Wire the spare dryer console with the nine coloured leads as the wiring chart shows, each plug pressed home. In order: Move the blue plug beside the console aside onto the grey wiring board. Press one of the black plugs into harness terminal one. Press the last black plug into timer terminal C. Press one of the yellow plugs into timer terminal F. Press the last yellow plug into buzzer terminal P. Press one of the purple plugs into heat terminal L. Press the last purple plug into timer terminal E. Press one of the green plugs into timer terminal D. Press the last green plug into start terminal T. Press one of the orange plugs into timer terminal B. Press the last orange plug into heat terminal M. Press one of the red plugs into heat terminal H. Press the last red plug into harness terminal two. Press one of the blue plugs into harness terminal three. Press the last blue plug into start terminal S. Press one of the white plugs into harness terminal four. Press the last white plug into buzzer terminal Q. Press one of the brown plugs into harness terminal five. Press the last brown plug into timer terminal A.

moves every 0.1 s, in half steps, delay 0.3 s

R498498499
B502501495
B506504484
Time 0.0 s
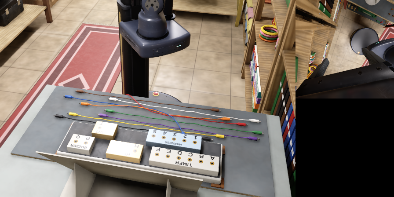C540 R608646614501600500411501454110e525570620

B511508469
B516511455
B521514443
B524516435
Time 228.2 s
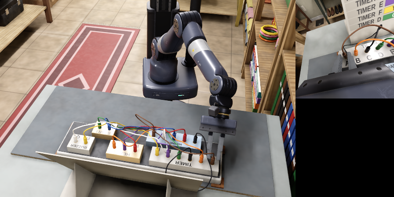C540 R555704420487571431402500519019e539648540

R509422562500502500521
R513424572
R514440584
R516454595
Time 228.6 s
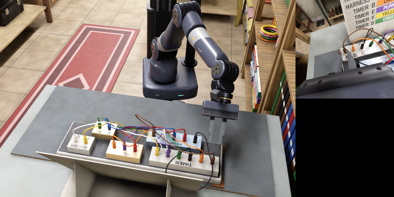C540 R557690430486571431402500519023e538639551

R517464600
R517470600
R517472600
R517472593
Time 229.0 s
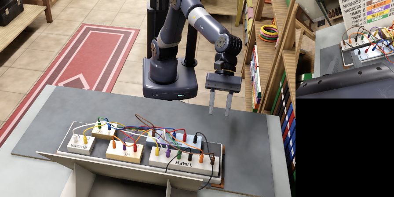C540 R561679450486571431402500519040e536629568

R514476581
R509484557
R504492531
R502496514
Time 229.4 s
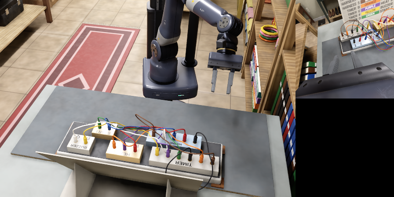C540 R565673471486571430402500519040e531624585

hold
hold
hold
hold
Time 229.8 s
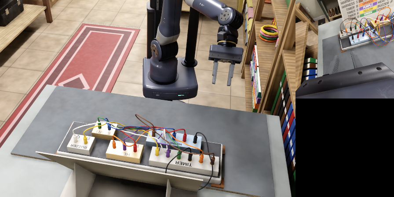C540 R566672475486571431402500519040e530623588

R498500499
R498502499
hold
hold
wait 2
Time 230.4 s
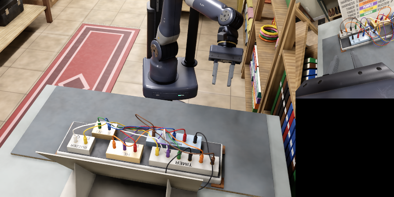C540 R566673475486571431402500519040e530623587

hold
hold
hold
hold
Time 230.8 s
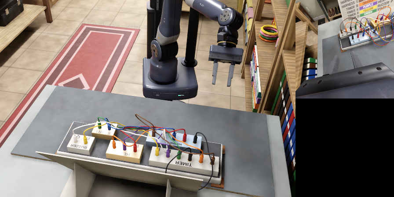C540 R566673475486571431402500519040e530623587

hold
hold
hold
hold
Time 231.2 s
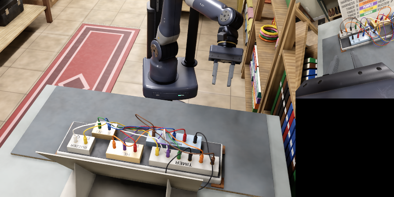C540 R566673475486571431402500519040e530623587

done
